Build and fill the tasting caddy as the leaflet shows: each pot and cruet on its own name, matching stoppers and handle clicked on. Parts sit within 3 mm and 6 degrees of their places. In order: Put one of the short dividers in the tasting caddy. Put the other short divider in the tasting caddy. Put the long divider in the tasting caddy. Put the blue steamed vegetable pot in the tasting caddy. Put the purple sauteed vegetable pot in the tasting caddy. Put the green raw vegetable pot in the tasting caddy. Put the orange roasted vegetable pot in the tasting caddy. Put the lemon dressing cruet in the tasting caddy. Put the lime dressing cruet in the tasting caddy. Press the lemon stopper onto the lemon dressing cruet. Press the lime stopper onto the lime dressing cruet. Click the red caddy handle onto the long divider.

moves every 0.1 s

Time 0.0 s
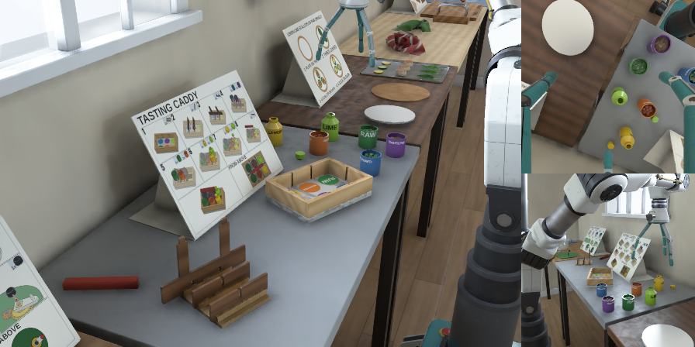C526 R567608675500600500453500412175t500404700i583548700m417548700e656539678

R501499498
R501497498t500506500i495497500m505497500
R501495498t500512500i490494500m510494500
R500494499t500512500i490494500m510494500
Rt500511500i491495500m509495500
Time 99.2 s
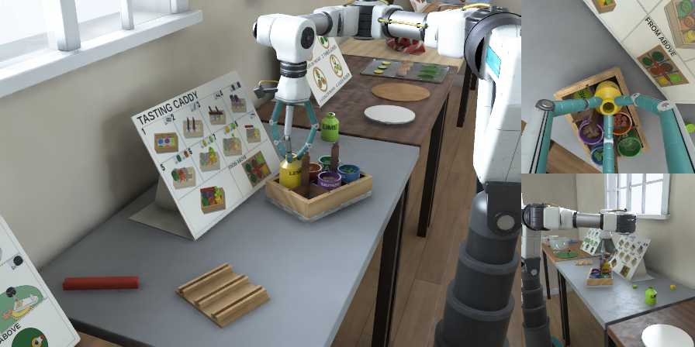C526 R517641563500600500523500597021t500484698i515509698m486509698e569573634

R501517498
R501512498
R501508498t500512496i482489492m519489492
R501505499t500504499i494496498m507496498
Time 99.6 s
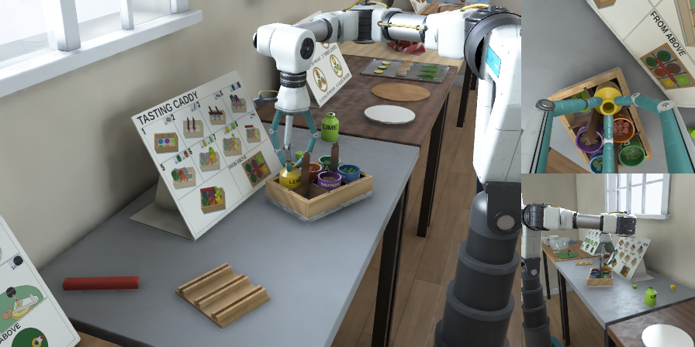C526 R517646563500600500523500597021t500484698i515509698m485509698e569575634

Rt500499500i501500500m499500500
Rt500499500i501501500m499501500
Rt500499500i501501500m499502500
Rt500499500i502501500m499502500
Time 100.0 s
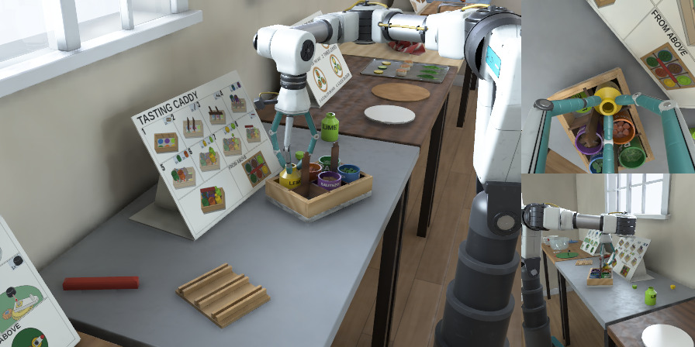C526 R517647563500600500523500597026t500481698i517510698m484510698e569575634

Rt500498500i503502500m498502500
Ri502501500m498501500
Rt500498499
Rt500500499
Rm499500500
Rt500498501i501501500m498500500
Rt500497502i502501501m497501501
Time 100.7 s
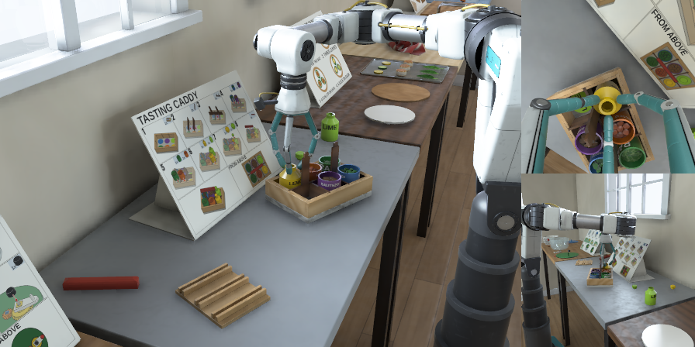C526 R517647563500600500523500597033t500477698i520511698m480512699e570575634

hold
Rt500498501i502501501
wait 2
R500494498
R501489499e503493503
R502486502
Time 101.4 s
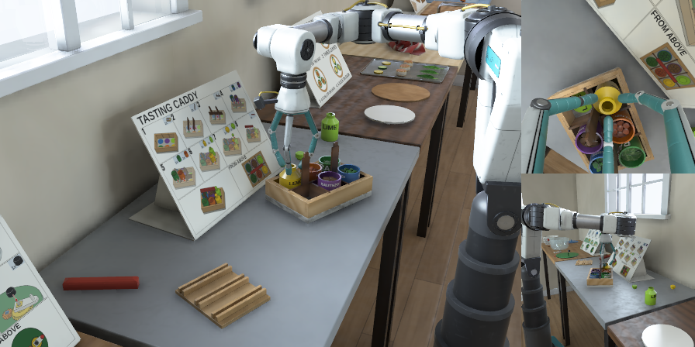C526 R517646563500600500523500597037t500475699i522512699m479513699e569575634

R504486508
R508489519
R512491529t500497500i503502500m497501500
R516493541
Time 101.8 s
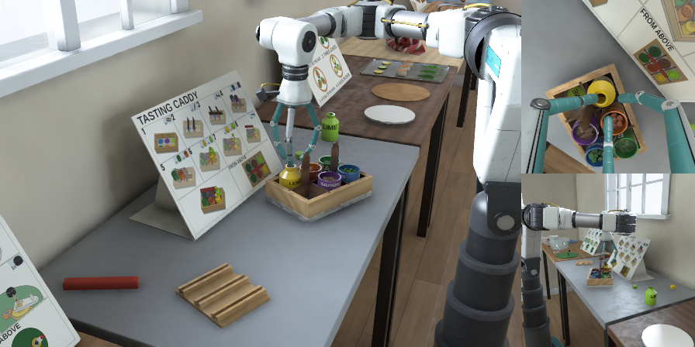C526 R519643568500600500523500597039t500474699i522513699m478513700e574572637

R519493550i502501500
R522493558
R524493563
R525492566
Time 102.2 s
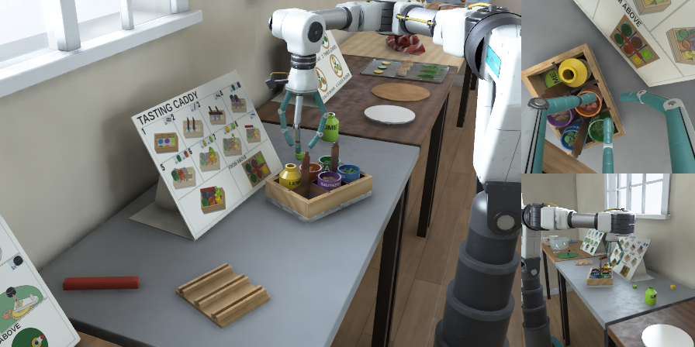C526 R525641585499600500523500597043t500472699i524514699m476514700e590571645

R526492567
R526493568500500500500
R526496568
R525499568
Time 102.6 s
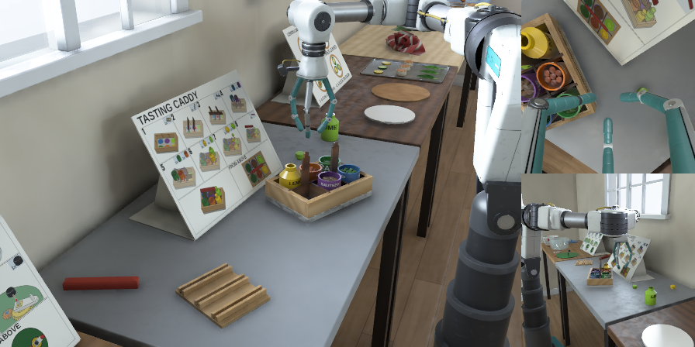C526 R532639606499600500523501597043t500472699i524514699m476514700e610569650

R525501568
R525502568
R525502569
R525501569
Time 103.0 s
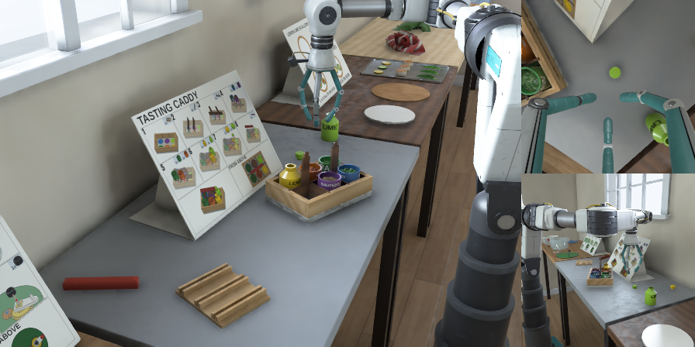C526 R539640625499600499523501597043t500472699i524514699m476514700e626567650

R525501568
R525500566
R524500563
R521500555
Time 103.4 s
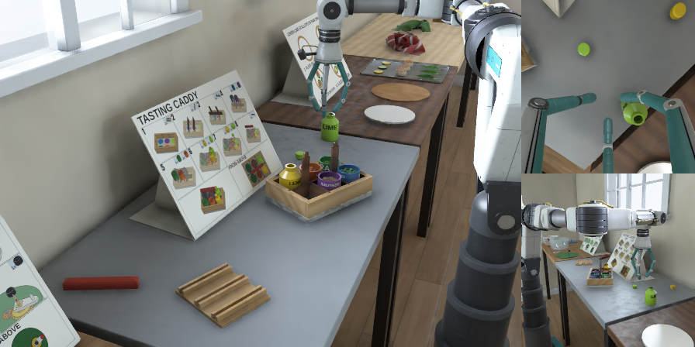C526 R547641649500600499523501597043t500472699i524514699m476514700e637565649

R517499545
R513499533
R510499523
R507499515
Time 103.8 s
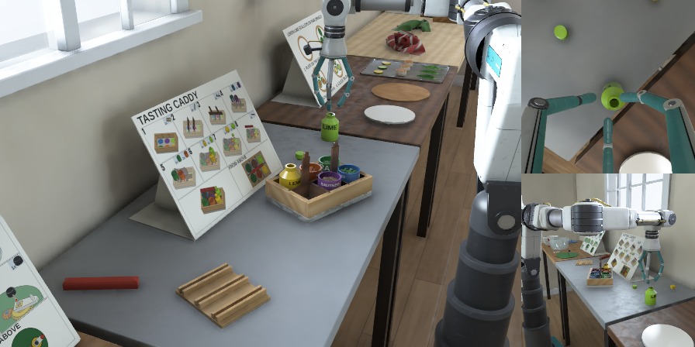C526 R552641662499600499523501597043t500472699i524514699m476514700e641564649

R505499510
Re501504501
hold
hold
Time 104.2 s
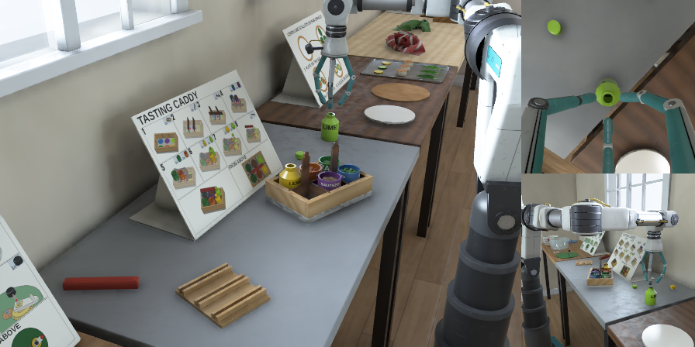C526 R553641665499600500523500597043t500472699i524514699m476514700e641565649

hold
hold
hold
R500503498
R500508498
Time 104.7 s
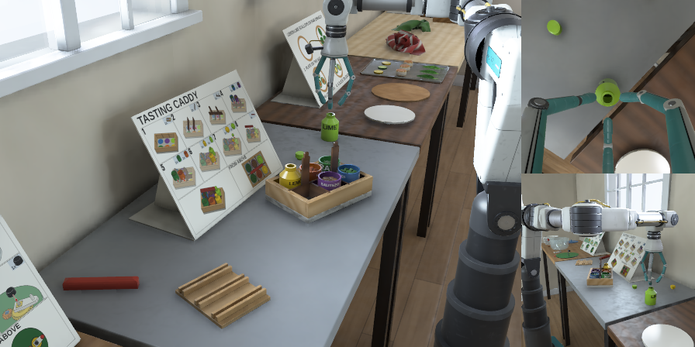C526 R553642665499600500523500597043t500472699i524514699m476514700e641565649

R500515498
R501519499501501500500
R501520499
R501517499t500503500i498499500m503499500
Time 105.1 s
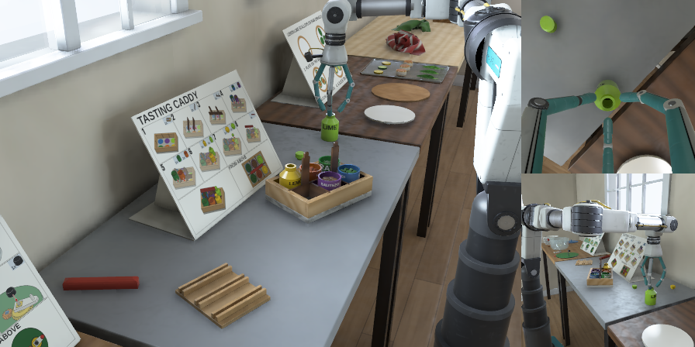C526 R553648665500600500523500597043t500472699i524514699m476514700e641565649

R501513499500500500500t500508500i493496500m507496500
R501509499t500512500i490494500m510494500
Rt500503499i496498499m504498499
Rt500509497i488493496m512493496
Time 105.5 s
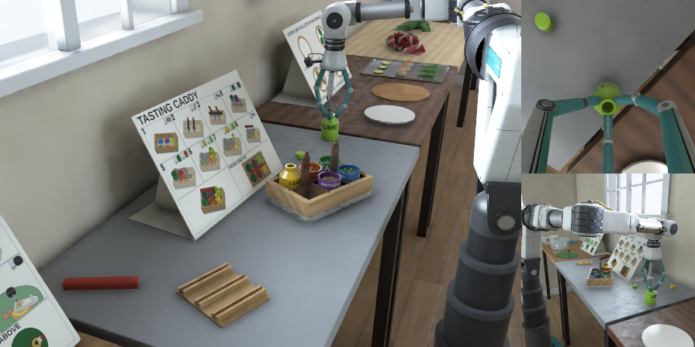C526 R553651665500600500523500597026t500480699i516509699m484509699e640566649

R501500499t500516494i480489492m521488491
Rt500521493i475486489m526485489
Rt500517495i480488492m521488492
Rt500512496i484490494m517490494
R500498498
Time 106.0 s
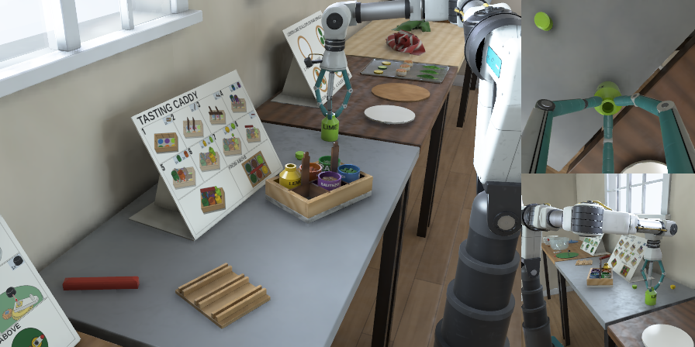C526 R553651665500600500523500597021t500483698i514508698m485509699e640566649

R500494497
R499489494
R498482485500499500500
R496476474500498500500
